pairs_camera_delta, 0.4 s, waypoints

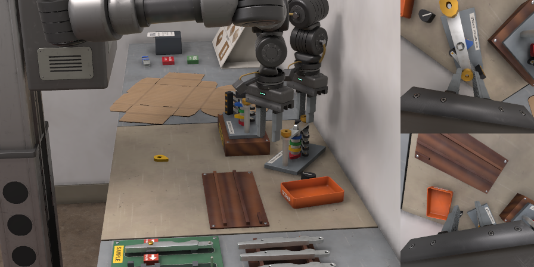R 164 0 1598, 1 93 37, -69 -26 68, 36. L 281 -47 1781, 2 93 37, -53 -30 79, 26. Base. Camera 730, -2 -93 -37

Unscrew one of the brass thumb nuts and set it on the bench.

R: position x=+0 y=+0 z=+0 | L: position x=+0 y=+0 z=+0 rotation rx=+0.0 ry=-1.5 rz=-0.6 grip=-10 | base forward=+0 left=+0 turn_left=+0.0
